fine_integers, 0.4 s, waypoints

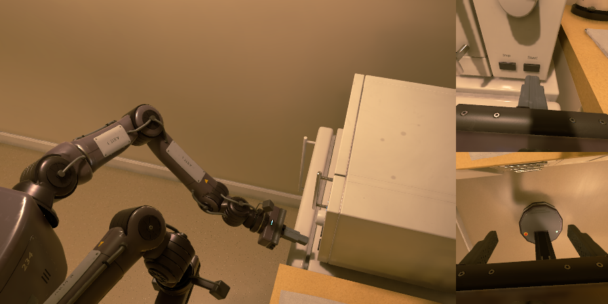R 441 69 1227, 0 0 -100, 0 -100 0, 110. L 626 438 906, 94 0 -35, 0 -100 -1, 0. Camera 677 -248 2196, -21 57 -79, 96 28 -5
44062,6895,122730,31400,-6,-55,11000,62551,43844,90606,-25753,91,-17942,0

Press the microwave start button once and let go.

43843,6914,122875,31400,-13,-35,11000,54652,43936,94184,-25740,30,-17985,6755
